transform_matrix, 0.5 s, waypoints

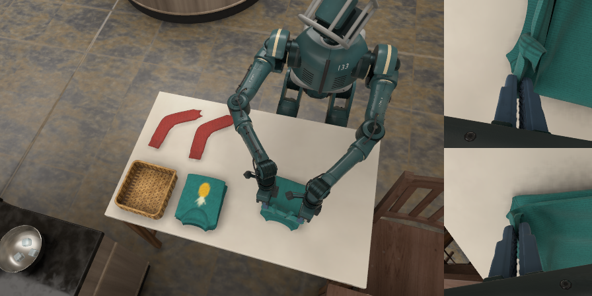R 663 -113 73, 31 10 -95, -95 9 -30, 5. L 682 28 68, 28 -15 -95, -95 10 -30, 5. Base. Camera 1095 -58 1407, -42 -20 -88, -28 96 -8
right matrix: -0.056 -0.949 0.311 0.663 -0.991 0.091 0.098 -0.113 -0.122 -0.302 -0.945 0.073; gripper: 0.005
left matrix: -0.136 -0.949 0.283 0.682 -0.984 0.097 -0.148 0.028 0.113 -0.299 -0.948 0.068; gripper: 0.005
base: 0.000 0.000 0.000

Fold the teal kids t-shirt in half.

right matrix: -0.061 -0.951 0.304 0.674 -0.991 0.094 0.096 -0.114 -0.120 -0.295 -0.948 0.045
left matrix: -0.135 -0.953 0.272 0.693 -0.984 0.097 -0.148 0.027 0.114 -0.288 -0.951 0.040
